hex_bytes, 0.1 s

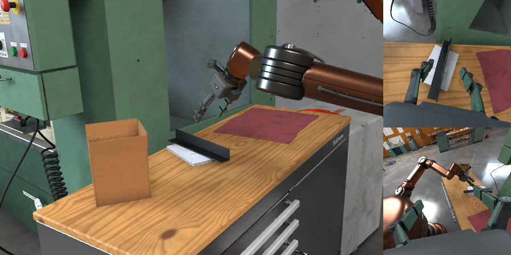R 467 44 1442, -63 47 -63, -72 -3 70, 138. L 40 389 1360, -39 76 52, 79 0 61, 80. Camera 539, -1 30 95, 100 4 0

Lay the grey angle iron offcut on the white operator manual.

8008008008008008000018018047F4800800800695
